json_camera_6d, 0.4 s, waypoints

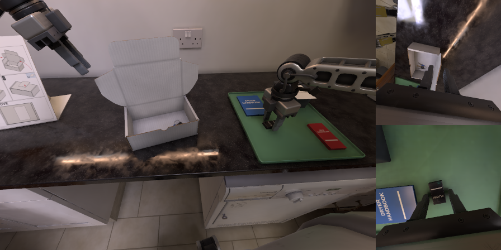R 311 -10 526, 14 68 72, 18 70 -69, 47. L -284 -158 381, 31 59 75, -31 -69 66, 25. Base. Head -15 46. Camera 394, 0 -70 -72
{"right": {"position": [0.311, -0.010, 0.526], "rotation": [0.974, -0.227, 0.023, 0.179, 0.701, -0.690], "gripper": 0.047}, "left": {"position": [-0.284, -0.158, 0.381], "rotation": [-0.901, 0.433, 0.030, -0.307, -0.685, 0.660], "gripper": 0.025}, "base": [0.000, 0.000, 0.000], "head": [-0.267, 0.801]}

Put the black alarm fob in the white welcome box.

{"right": {"position": [0.311, -0.005, 0.531], "rotation": [0.974, -0.227, 0.024, 0.181, 0.704, -0.687], "gripper": 0.047}, "left": {"position": [-0.285, -0.158, 0.380], "rotation": [-0.901, 0.433, 0.030, -0.307, -0.685, 0.660], "gripper": 0.025}, "base": [0.000, 0.000, 0.000], "head": [-0.265, 0.800]}
